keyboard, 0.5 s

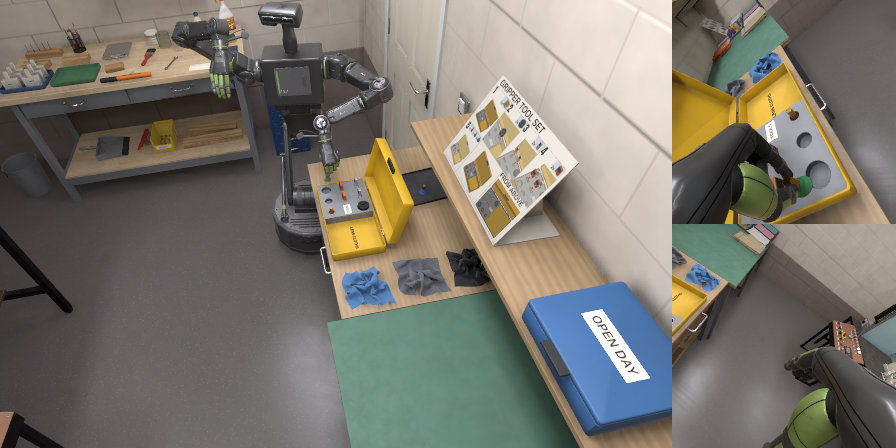R -475 892 1601, 0 100 0, 0 0 -100, 96, tips 15 -12 123, 21 106 124, 4 106 125, -13 107 122, -28 104 102. L -109 1276 1499, 0 100 1, -28 0 96, 1, tips 16 -34 124, 16 -55 125, 7 -45 63, -10 -43 56, -22 -42 51. Base. Camera 1397, -4 73 68, 100 6 0

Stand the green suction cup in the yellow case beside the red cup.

L> a2 f26 s71 e1 x1
